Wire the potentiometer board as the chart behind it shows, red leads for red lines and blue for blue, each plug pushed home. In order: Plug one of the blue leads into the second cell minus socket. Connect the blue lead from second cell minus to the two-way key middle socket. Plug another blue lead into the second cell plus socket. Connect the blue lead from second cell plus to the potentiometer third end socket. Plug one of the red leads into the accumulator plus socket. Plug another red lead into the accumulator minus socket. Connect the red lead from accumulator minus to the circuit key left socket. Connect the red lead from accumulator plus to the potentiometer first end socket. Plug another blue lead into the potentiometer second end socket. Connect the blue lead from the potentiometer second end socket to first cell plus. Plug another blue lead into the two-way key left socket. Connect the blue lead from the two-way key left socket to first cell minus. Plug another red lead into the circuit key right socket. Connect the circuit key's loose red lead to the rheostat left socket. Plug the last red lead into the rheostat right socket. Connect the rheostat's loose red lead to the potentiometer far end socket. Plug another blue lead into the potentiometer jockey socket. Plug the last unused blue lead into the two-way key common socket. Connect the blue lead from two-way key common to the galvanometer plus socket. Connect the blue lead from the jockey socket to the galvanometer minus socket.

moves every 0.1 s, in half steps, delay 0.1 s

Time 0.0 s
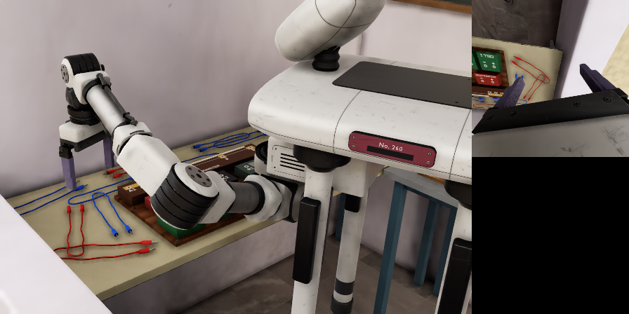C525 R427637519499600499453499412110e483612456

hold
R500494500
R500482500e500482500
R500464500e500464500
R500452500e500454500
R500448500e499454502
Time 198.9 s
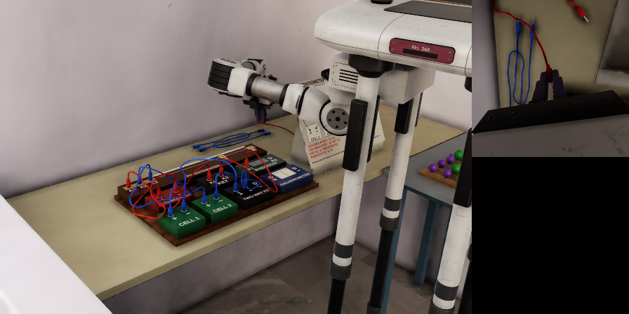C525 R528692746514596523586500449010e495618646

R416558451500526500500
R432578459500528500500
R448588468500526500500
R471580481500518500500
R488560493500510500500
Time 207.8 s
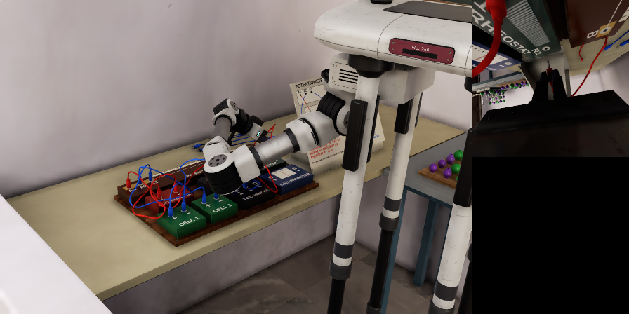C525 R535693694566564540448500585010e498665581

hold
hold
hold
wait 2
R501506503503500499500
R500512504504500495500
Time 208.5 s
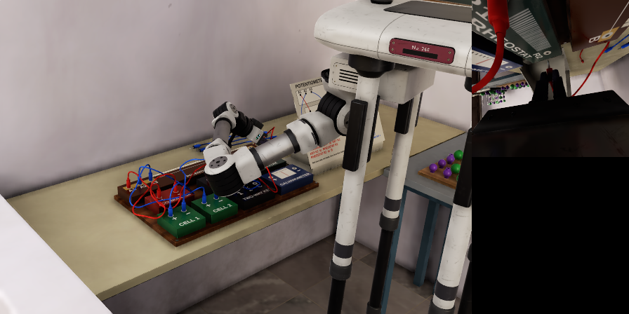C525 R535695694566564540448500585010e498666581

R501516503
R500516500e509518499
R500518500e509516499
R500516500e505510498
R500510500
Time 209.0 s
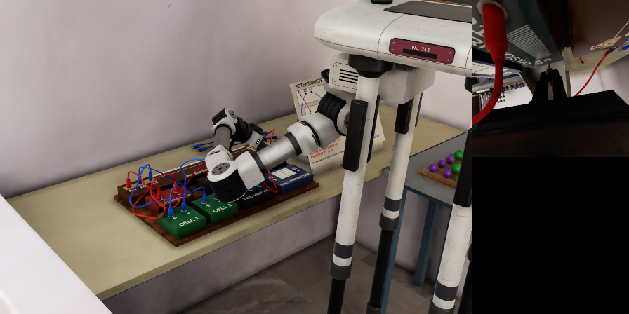C525 R535699694567562541448500585010e500670581

hold
hold
R500512500
R500522500
R499530502
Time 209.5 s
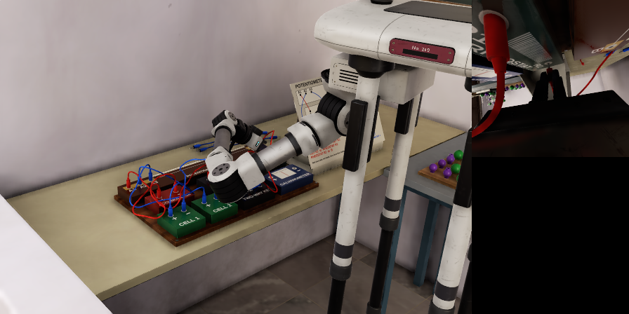C525 R535701694567562541448500585010e501670581

R500528500
R500526500
R500518500499500504500
hold
hold
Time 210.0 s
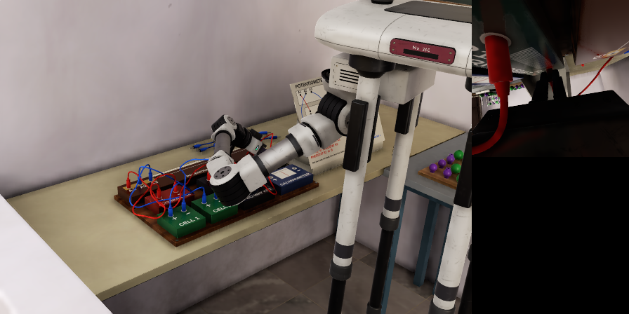C525 R535703694568560542448499585010e502672580

R500508500
R500502500497500503512
R500500500
hold
hold
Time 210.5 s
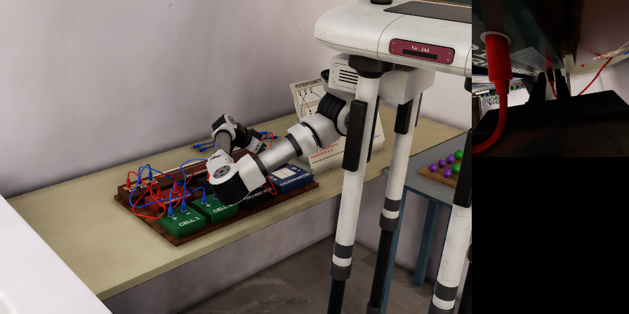C525 R535703694567561541448500585022e501672580

R496496499
R477480487
R453460476
R436442476
R430434487499504502500
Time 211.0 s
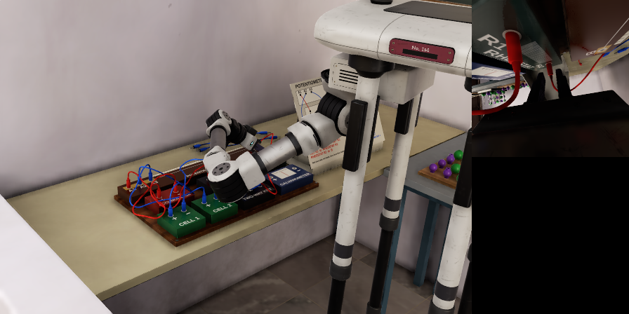C525 R529697691567562541448500585022e501669578

R436446512495522509500
R448462536491540518500e445436605
R464474550490554526500e449430635
R474480552493562529500
R480482554496564533500
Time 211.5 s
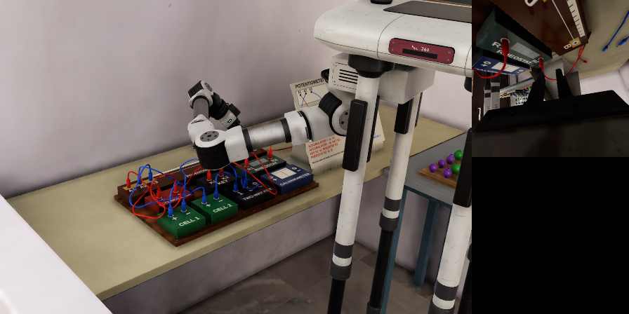C525 R515686696567571521471500596022e490654596

R484486558498564533500
R489488562503564533500
R495490564507564533500
R503494565511564532500
R509496567515562529500e526448591
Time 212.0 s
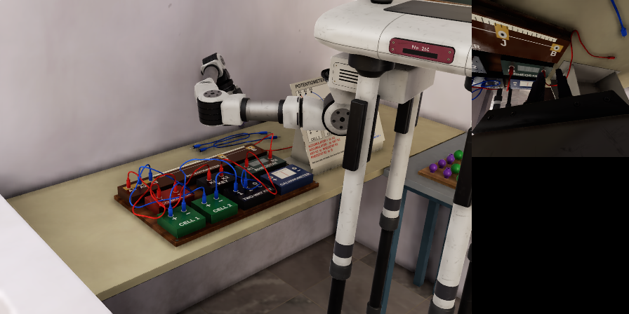C525 R511681714542590485535500594022e489636630

R514498570517562528500e529446577
R521500570520564527500e529458564
R530502567523564524500
R535506565527562519500
R541510560530562516500
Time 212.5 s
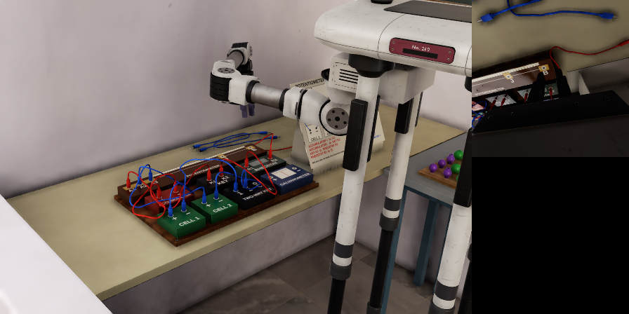C525 R516681732510599486581500558022e496625650

R545510557531562514500
R552512554533564510500
R556514549532564506500
R559516542533562502500
R561520536533562497500
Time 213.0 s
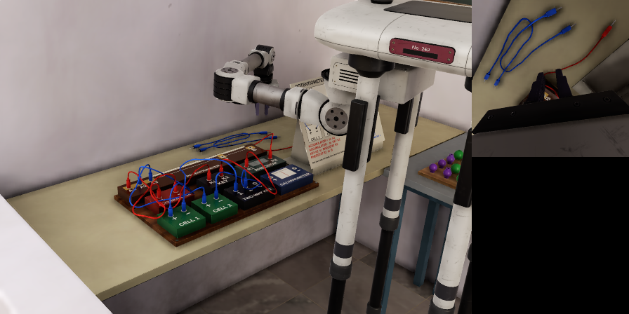C525 R530684746500599512600500503022e499626655

R562522530532562495500
R564524524531562490533
R564526518531562486500
R562526511530562483500
R558526505527562480500
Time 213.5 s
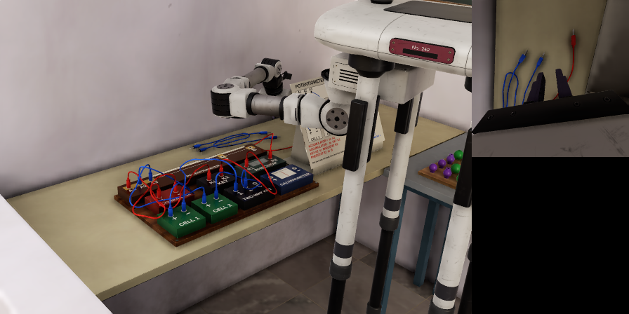C525 R547691753521592534585500447025e498638651

R556528500524564477500
R553532494522564476500
R551534489517560477500
R543536488511542483500
R532536489505520491500
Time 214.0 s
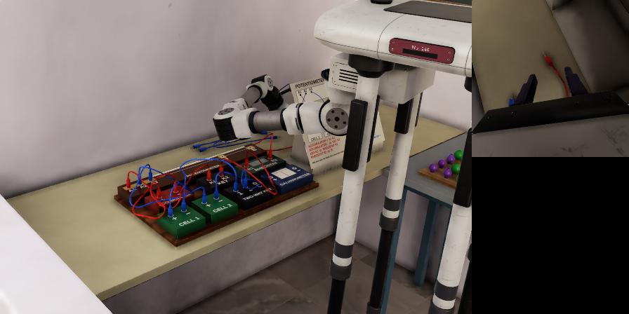C525 R561699752557577527544500410055e501656649

R518524492501506496500
hold
R500500500500500500500
hold
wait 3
R513508516500488500471
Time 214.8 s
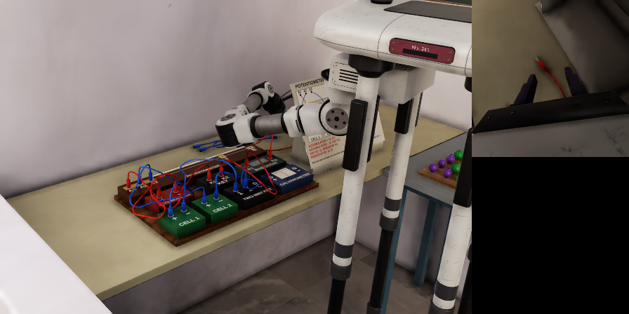C525 R564703751561575525539500408055e503661649

R525516531500474500500
R530520533499470502500
R525520529499468502500
R519528524499468502500e509510505
R513538518499470502500
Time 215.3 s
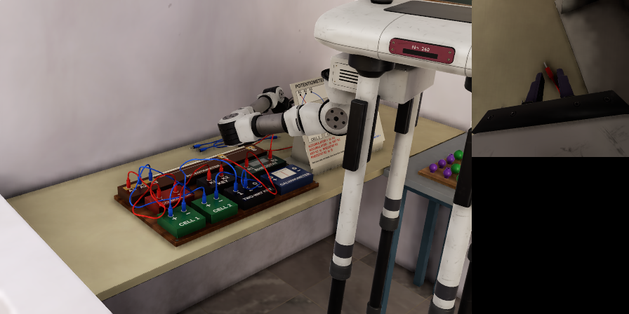C525 R570707758552576539559500419026e504662652

R508540512500480500500
R506534507500492500500
R503524503
R500514500
R498506499
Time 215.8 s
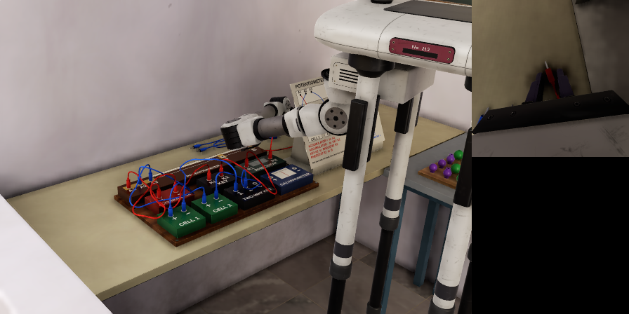C525 R572715760547576544568500427026e507665652

hold
R498504499500498500473
hold
R498504499497500501500
hold
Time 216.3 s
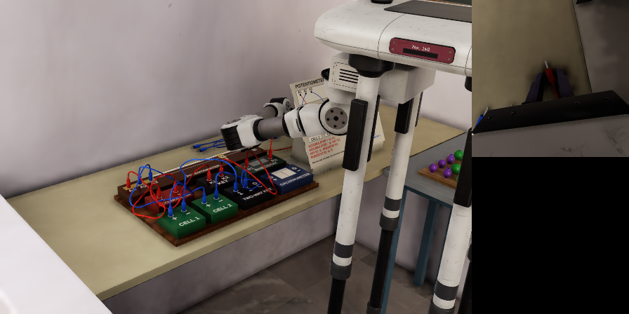C525 R572716760547576545569501428022e507666652

R503504497
hold
hold
hold
R480480507
R458456516
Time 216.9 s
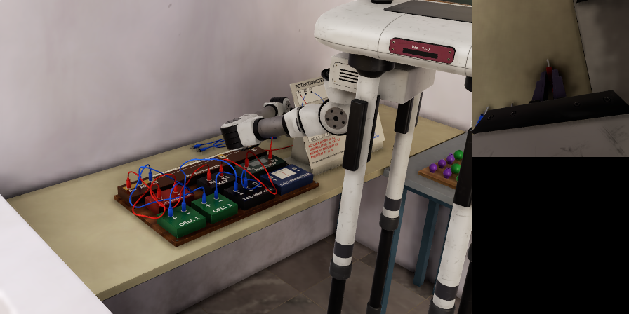C525 R572716760547577544569500427010e507666652

R440430524
R433418524
R430410521500496500500
R430412514497490503500
R434422505488472510500
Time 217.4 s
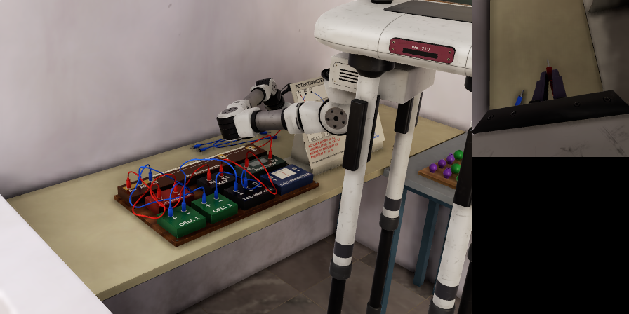C525 R558701765547577544569500428010e503656653

R437432498478454518500
R441442493471444519500
R445452488468440516500
R448460480465440513500
R447464476465440508500
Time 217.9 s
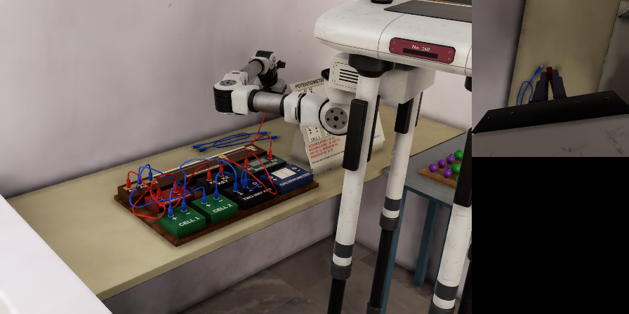C525 R540681764518590541592499462010e500634655

R449468470466440506500e517454523
R451474465465440502500e518460522
R455480460463440497500e516468519
R457484456464440493500
R461492451466440489500
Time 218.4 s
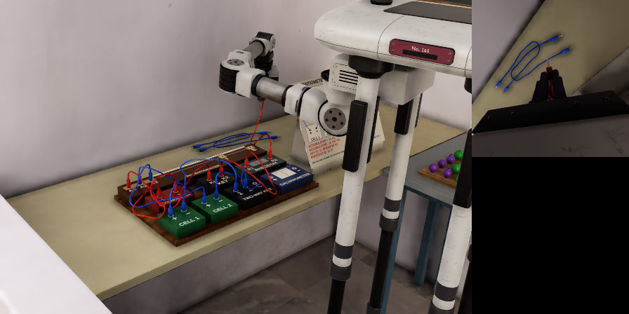C525 R527672756498599514599499517010e503621661

R464500448466440487500
R468502448468440484500
R473506447472440479500
R478512445473440475500
R483516444476440474500
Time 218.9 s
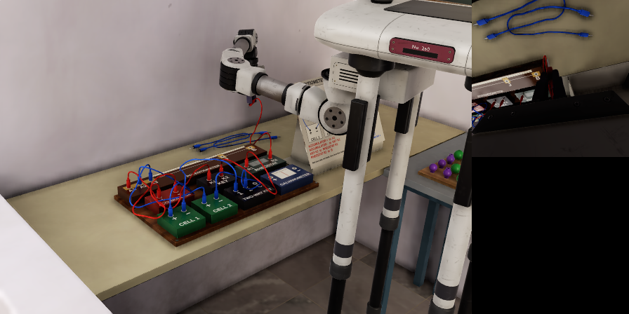C525 R518672743509599489577500563010e503621660

R488520446481442471500
R492524448484442468500
R498528450487440465500
R500530455490440464500
R503532458494440466500
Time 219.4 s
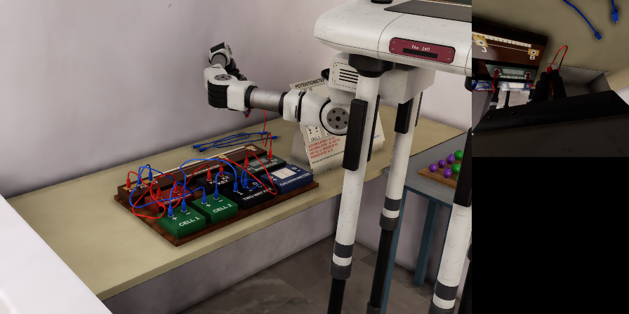C525 R515678728546588488527499596010e494631645

R506534462498440465500
R511538466503440465500
R511542470504444467500
R510544478504462478500e509574420
R508542486504482489500e510550457
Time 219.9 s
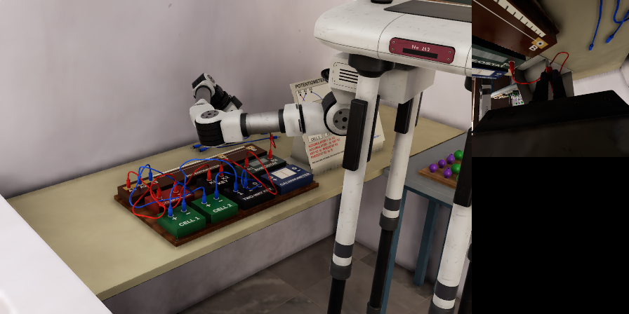C525 R517688718569569520472500596010e489650617

R505528493e506522485
Re501506496
hold
hold
hold
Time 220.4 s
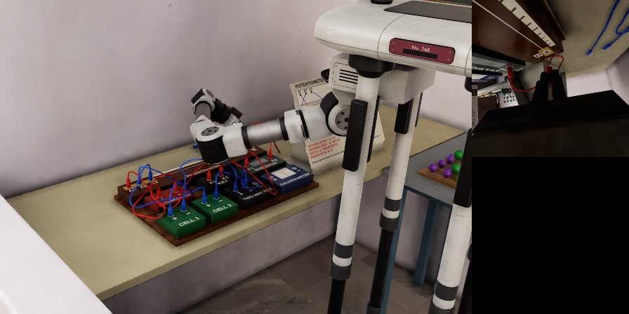C525 R518694716571565527465500594010e490657611

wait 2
R497506501501500498500
R497512501501500496500
R497516501
R499516502
R500516500
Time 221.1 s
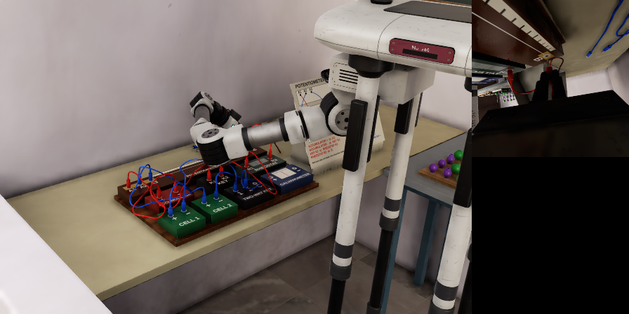C525 R518696716572564527465500594010e491658611

R500516500
R500510500
hold
hold
R500512500
R500522500
